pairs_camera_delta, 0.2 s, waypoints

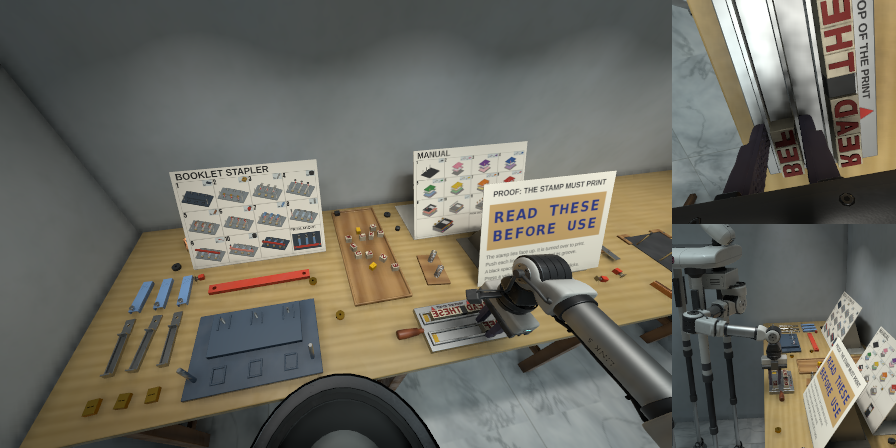R 371 251 582, 0 73 69, -18 -68 72, 28. Base. Camera 1419, 0 -73 -69

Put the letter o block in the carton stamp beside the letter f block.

position x=+0 y=-5 z=-4 | base forward=+0 left=+0 turn_left=+0.0
